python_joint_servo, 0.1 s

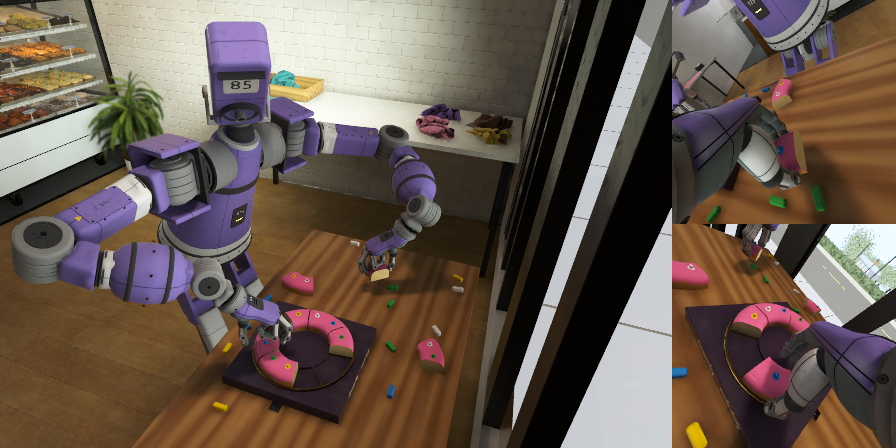R joints 117 85 -122 138 60 -35 13, 340 -205 80, 0 0 -100, 67 75 0, 68, tips 15 5 125, 24 88 125, 6 89 125, -10 40 66. L joints 103 54 -97 98 120 -80 -99, 389 192 78, -1 1 -100, 71 70 0, 49, tips 15 -13 124, 23 -77 125, 6 -77 125, -10 -43 56. Torso joints 460. Base. Camera 924 -733 855, -51 69 -51, 79 61 3
right.servo_j([2.048, 1.487, -2.135, 2.410, 1.051, -0.614, 0.235])
right.gripper.move(0.068)
right.move_thumb(0.015, 0.005, 0.125)
right.move_index(0.024, 0.088, 0.125)
right.move_middle(0.006, 0.089, 0.125)
right.move_ring(-0.010, 0.040, 0.066)
left.servo_j([1.790, 0.945, -1.696, 1.702, 2.089, -1.388, -1.727])
left.gripper.move(0.049)
left.move_thumb(0.015, -0.013, 0.124)
left.move_index(0.023, -0.077, 0.125)
left.move_middle(0.006, -0.077, 0.125)
left.move_ring(-0.010, -0.043, 0.056)
torso.move(0.460)
base.move(0.000, 0.000, 0.000)

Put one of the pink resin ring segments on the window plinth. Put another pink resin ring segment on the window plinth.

right.servo_j([2.092, 1.540, -2.113, 2.395, 1.255, -0.644, 0.001])
left.servo_j([1.804, 0.878, -1.697, 1.756, 2.078, -1.181, -1.421])
left.gripper.move(0.035)
left.move_thumb(0.017, -0.043, 0.118)
left.move_index(0.023, -0.061, 0.122)
left.move_middle(0.005, -0.062, 0.121)
left.move_ring(-0.010, -0.043, 0.055)
